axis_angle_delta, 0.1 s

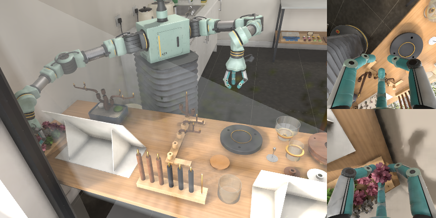R 269 -859 830, 23 -22 -95, -18 -97 18, 30, tips 0 -22 145, 21 12 145, -20 11 145. L 522 125 973, 0 0 -100, 90 43 0, 33, tips 0 24 146, 21 -12 147, -22 -12 147. Base. Camera 1316 -623 1577, -75 33 -57, 45 89 -8

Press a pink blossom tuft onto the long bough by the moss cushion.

right position: 2.4 2.4 4.9; rotation: 0.84 0.48 -0.25 8.1; gripper: 1.5; thumb: 0.0 0.9 -0.3; index: -1.5 -0.8 -0.6; middle: 1.5 -0.6 -0.6
left position: -1.6 0.8 -0.9; rotation: -0.07 0.20 -0.98 2.5; gripper: 3.3; index: 0.0 -0.1 0.0; middle: 0.0 -0.1 -0.1
base: 0.0 0.0 0.0
